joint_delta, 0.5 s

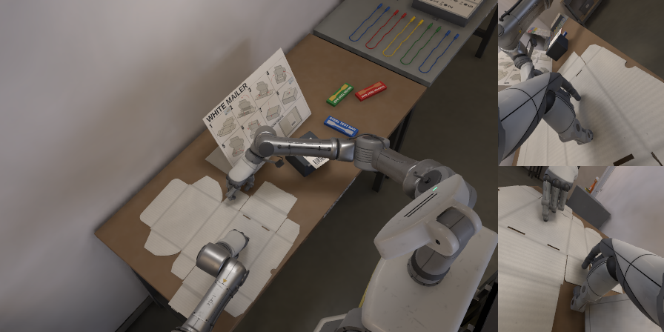R joints 37 36 -35 83 83 -62 -48, 672 -163 8, 4 17 -98, 25 95 17, 26, tips 15 21 122, 17 80 124, 7 47 80, -11 44 71. L joints 57 45 -84 113 53 -36 -7, 549 28 18, 21 -1 -98, 0 100 -1, 46, tips 12 -8 134, 15 -93 135, 6 -47 80, -11 -43 72. Torso joints 753. Base. Camera 96 428 1376, 37 -43 -82, -81 -58 -7

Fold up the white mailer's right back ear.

R510488492503485503521490t500501500i500499500m500500500r500500500 L496491494483500502494501t500500500i502498501m500500500r500500500 T499 B500500500
